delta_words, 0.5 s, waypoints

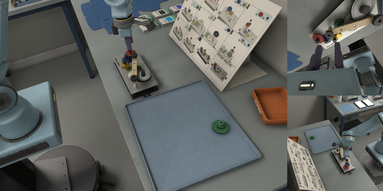R -109 458 677, 1 100 0, -6 0 -100, 34. Base. Camera 589, -9 73 68, 99 12 0

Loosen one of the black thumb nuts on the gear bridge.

R right 8 down 46 B500500500
